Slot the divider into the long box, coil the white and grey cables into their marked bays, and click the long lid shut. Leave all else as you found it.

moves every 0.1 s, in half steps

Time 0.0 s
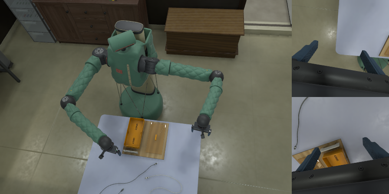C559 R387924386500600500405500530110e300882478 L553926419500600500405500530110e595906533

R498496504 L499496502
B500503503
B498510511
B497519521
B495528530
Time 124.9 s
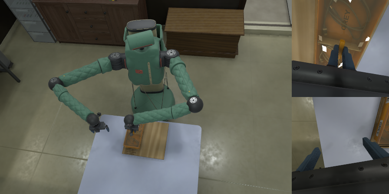C559 R359930432500600500600500505110e270878521 L421956440500600499402500518011e543871453

L504522501
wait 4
L501512502
L501504502502500500528
L501502502
hold
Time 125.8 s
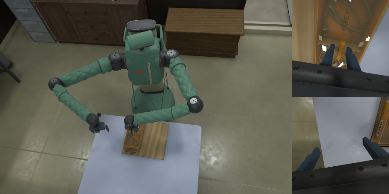C559 R359930431500600500600500505110e270878521 L421957440500600500402500518038e543872453

L503496503
L503490503
L501472502
L501448502
L510414502
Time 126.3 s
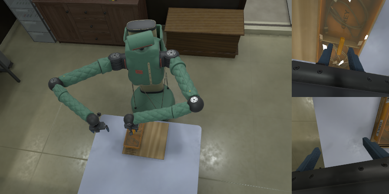C559 R359929432500600500600500505110e269878521 L421950440500600500402500518039e544870454

L520390501e521452517
L547388501e539450526
L568400499e558460532
L566428499
L549450499
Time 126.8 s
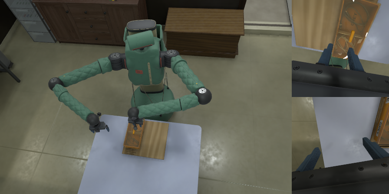C559 R359929432500600500600500505110e269878521 L434926440499600500402499518039e557857462

L525474500
L510490502
L501498502
hold
hold
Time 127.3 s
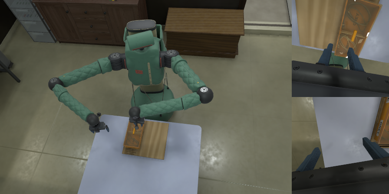C559 R359930432500600500600500505110e269878521 L436924439500600500402500518039e560856463

hold
hold
hold
hold
hold
